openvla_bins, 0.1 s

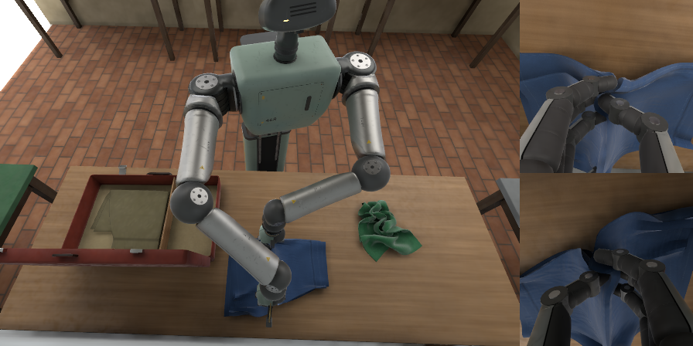R 35 438 919, -1 54 84, -100 -3 1, 1, tips 0 -4 140, 23 -4 141, 0 15 147, -23 5 145. L 43 268 1019, -1 52 86, 100 2 -1, 0, tips 0 -1 139, 23 2 141, 0 -15 147, -23 -1 143. Base. Camera 1100, 1 -51 -86

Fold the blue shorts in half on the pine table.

128 128 128 128 128 128 0 128 129 127 128 128 128 128 128 128 128 128 128 128 128 128 128 128 128 0 128 128 128 128 128 128 128 128 128 128 128 128 128 128 128
